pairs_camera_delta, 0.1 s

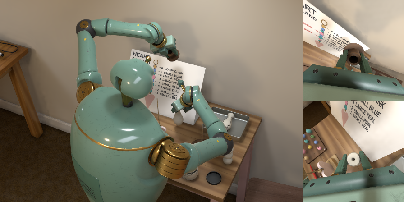R 125 36 2076, -28 31 91, 81 -43 39, 36. L 95 -221 2011, 45 35 82, 90 -18 -41, 35. Base. Camera 2290, -7 -74 -67

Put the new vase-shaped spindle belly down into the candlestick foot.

R: position x=+10 y=-27 z=-45 rotation rx=+0.1 ry=+1.1 rz=+1.0 grip=-10 | L: position x=+0 y=+0 z=+0 grip=-35 | base forward=+0 left=+0 turn_left=+0.0
